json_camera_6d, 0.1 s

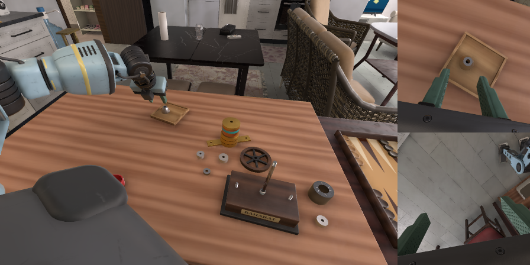R 335 514 -216, 0 74 67, -77 -43 48, 110. L -157 -126 727, 9 31 95, 99 9 -12, 43. Base. Head 40 42. Camera 1289, 0 -74 -67
{"right": {"position": [0.335, 0.514, -0.216], "rotation": [-0.638, 0.515, -0.573, -0.770, -0.425, 0.475], "gripper": 0.110}, "left": {"position": [-0.157, -0.126, 0.727], "rotation": [0.122, -0.945, 0.302, 0.989, 0.089, -0.120], "gripper": 0.043}, "base": [0.000, 0.000, 0.000], "head": [0.692, 0.734]}

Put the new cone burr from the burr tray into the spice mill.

{"right": {"position": [0.335, 0.514, -0.216], "rotation": [-0.638, 0.515, -0.572, -0.770, -0.426, 0.475], "gripper": 0.110}, "left": {"position": [-0.146, -0.144, 0.758], "rotation": [-0.128, -0.946, 0.298, 0.989, -0.102, 0.104], "gripper": 0.043}, "base": [0.000, 0.000, 0.000], "head": [0.690, 0.734]}
